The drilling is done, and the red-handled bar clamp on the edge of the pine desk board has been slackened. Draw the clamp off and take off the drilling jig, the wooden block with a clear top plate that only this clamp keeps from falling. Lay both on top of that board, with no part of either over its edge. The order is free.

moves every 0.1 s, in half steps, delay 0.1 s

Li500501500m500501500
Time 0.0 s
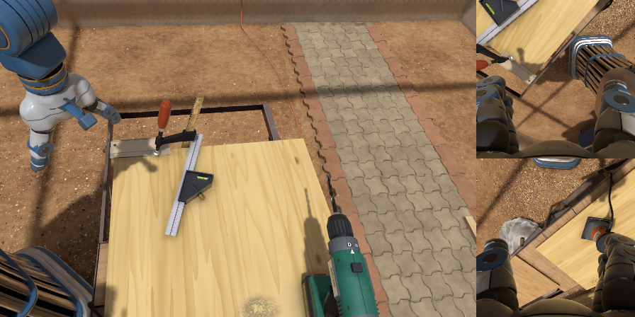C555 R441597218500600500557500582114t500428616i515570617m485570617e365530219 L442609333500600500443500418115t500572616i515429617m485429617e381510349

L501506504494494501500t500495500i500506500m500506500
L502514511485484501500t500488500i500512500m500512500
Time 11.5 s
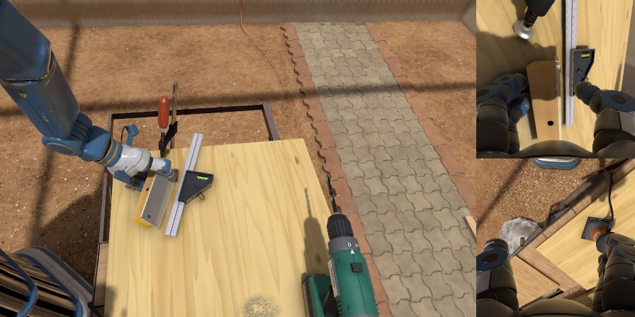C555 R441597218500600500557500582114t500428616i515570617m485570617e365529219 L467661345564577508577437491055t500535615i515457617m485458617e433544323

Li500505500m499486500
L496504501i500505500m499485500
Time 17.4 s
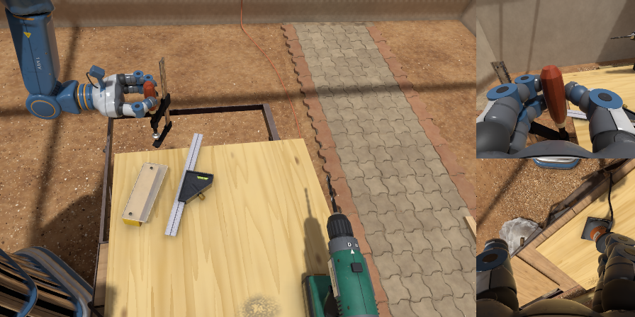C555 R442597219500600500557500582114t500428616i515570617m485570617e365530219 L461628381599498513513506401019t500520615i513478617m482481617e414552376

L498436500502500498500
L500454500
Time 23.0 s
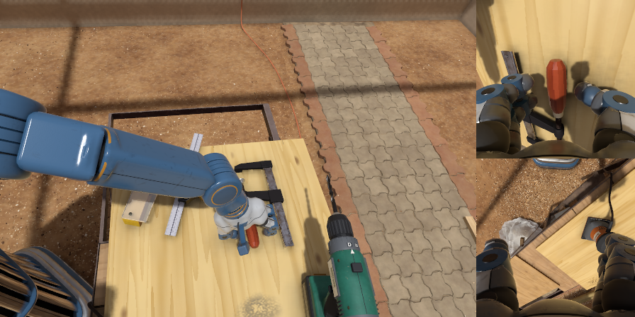C555 R441597218500600500557500582114t500428616i515570617m485570617e365530219 L524664317537593501409537481049t500536613i515464617m485464617e441571302

L494510501
L496508501t500513502
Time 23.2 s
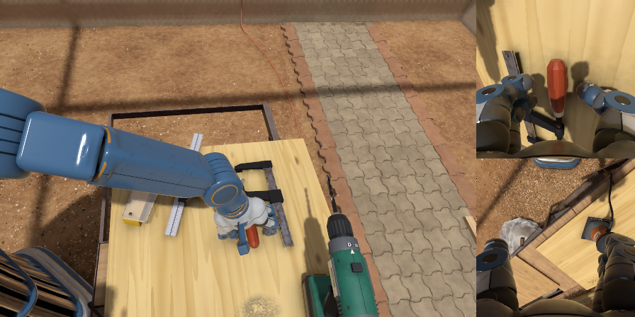C555 R441597218500600500557500582114t500428616i515570617m485570617e365530219 L524663317537593501409536481051t500538614i515465617m485464617e441571302

L494506501t500512502
L492498500t500511502
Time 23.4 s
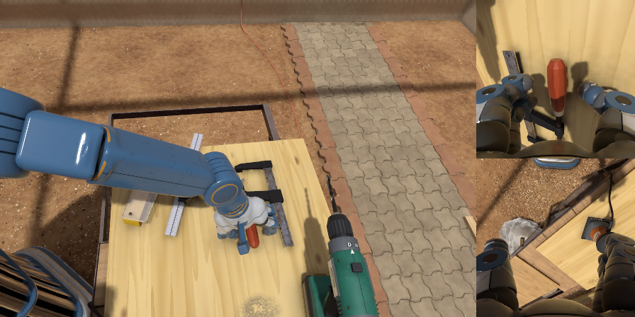C555 R441597218500600500557500582114t500428616i515570617m485570617e365530219 L524663317537593501409536481053t500540615i515465617m485464617e441571302

L488484499t500508502e494480490
L486450499t500505502e487456487
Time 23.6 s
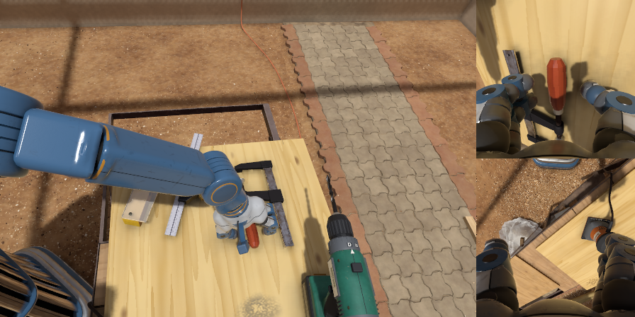C555 R441597218500600500557500582114t500428616i515570617m485570617e365530219 L523662317536593501409536481057t500544616i515465617m485464617e440570301

L485414501t500495500
L485398501t500490499
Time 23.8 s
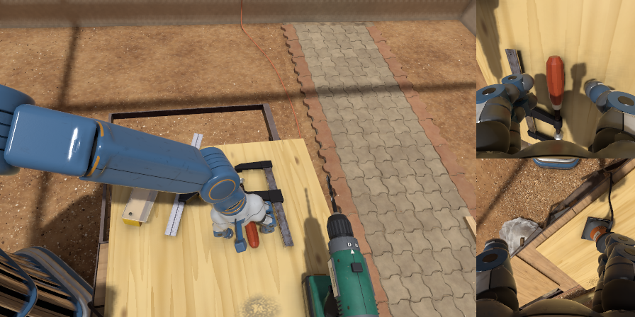C555 R442597218500600500557500582114t500428616i515570617m485570617e365530219 L522658317536593501409536481062t500549617i515465617m485464617e439565300

L490402500t500489499
L496424501
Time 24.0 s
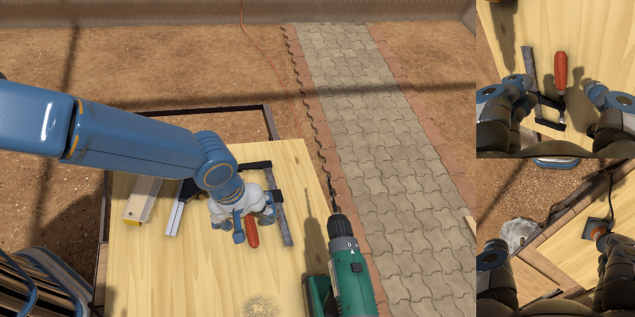C555 R441597218500600500557500582114t500428616i515570617m485570617e365530219 L520647317537593501409536481058t500545617i515465617m485464617e436557299

L500450502
L500476500
